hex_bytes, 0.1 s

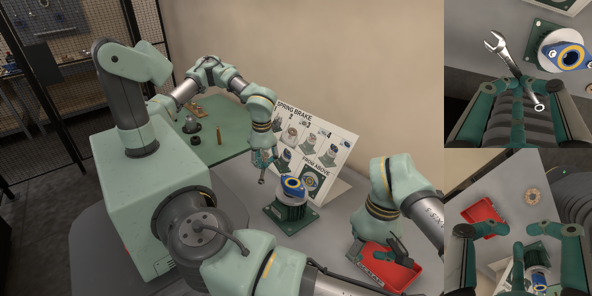R 277 563 337, 0 100 0, -88 0 47, 30, tips 0 -23 132, 20 12 133, -20 12 133. L 84 548 679, 0 100 3, 97 1 -26, 1, tips 0 12 145, 4 -5 145, -6 -4 146. Base. Camera 758, -6 57 82, 99 10 0

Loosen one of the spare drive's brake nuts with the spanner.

8037FB802800800800CA380080080080080080080080080079087880480A80E967D4E800800800800800800800800800800800800
